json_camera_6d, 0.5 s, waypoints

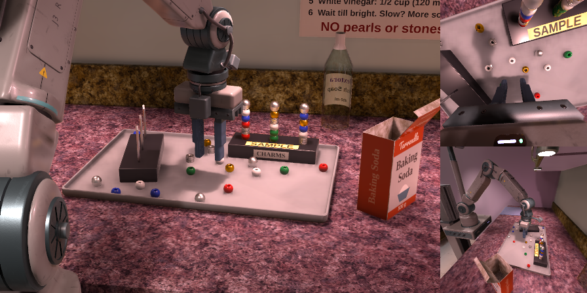R -19 9 1137, 1 92 38, 92 14 -37, 28. Base. Camera 494, -1 -92 -39
{"arm": {"position": [-0.019, 0.009, 1.137], "rotation": [0.394, -0.358, 0.846, 0.919, 0.139, -0.369], "gripper": 0.028}, "base": [0.000, 0.000, 0.000]}

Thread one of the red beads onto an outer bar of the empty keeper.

{"arm": {"position": [0.013, 0.039, 1.067], "rotation": [0.421, -0.354, 0.835, 0.907, 0.150, -0.394], "gripper": 0.028}, "base": [0.000, 0.000, 0.000]}
